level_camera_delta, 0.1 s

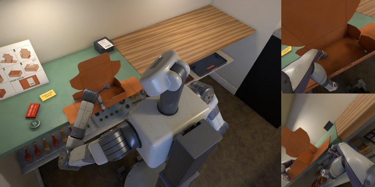R 49 1045 854, -96 3 -28, -28 0 96, 55, tips 15 12 124, 21 82 125, 4 82 125, -13 83 121, -28 85 109. L -222 994 736, 29 96 2, 52 -14 -85, 96, tips 16 8 122, 21 -106 124, 4 -106 126, -13 -107 122, -28 -103 103. Base. Camera 1873, 2 77 64, 100 -3 0

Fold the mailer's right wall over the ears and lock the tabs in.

R497471501503498500501t500500500i500500500m500499500r500500500l500500500 L500516498494500496500t500499500i500500500m497501501r500500499l500499500 B500500500
